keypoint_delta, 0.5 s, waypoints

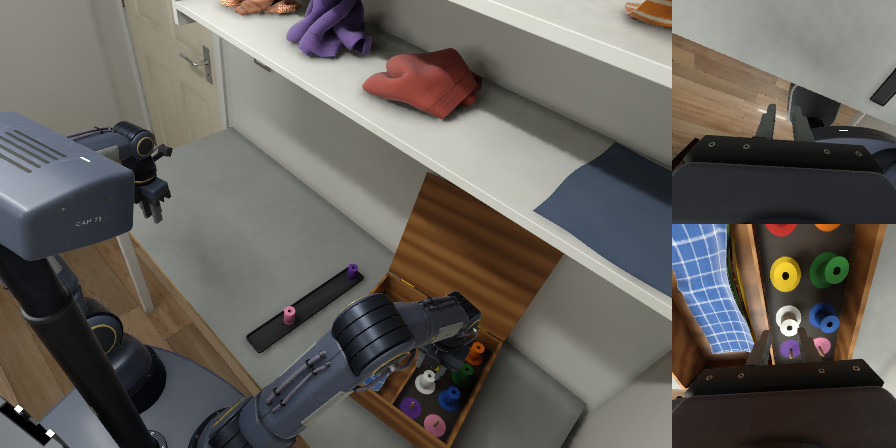R 312 922 475, 0 100 0, 81 0 -59, 38. L -382 793 782, 0 100 0, 88 0 -48, 23. Base. Camera 1835, 7 70 71, 99 -10 0

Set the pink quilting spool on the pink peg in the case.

R334486588500500500500500500 L500500500499500500499500500 B500500500
